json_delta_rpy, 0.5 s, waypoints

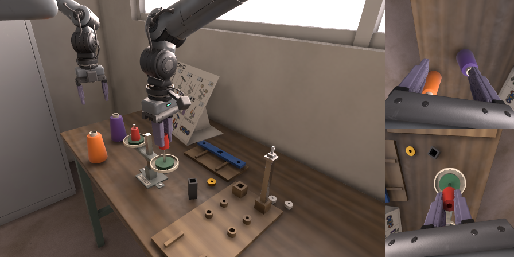R 290 -71 186, 0 0 -100, -95 -30 0, 20. L 243 360 184, -1 0 -100, 99 -13 0, 76. Base. Camera -9 -592 528, 54 70 -46, 80 -61 1

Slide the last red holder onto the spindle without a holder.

{"right": {"position": {"x": 0.0, "y": -0.1, "z": -10.6}, "grip": 0.00}, "left": {"position": {"x": -0.3, "y": -0.1, "z": -0.1}}}
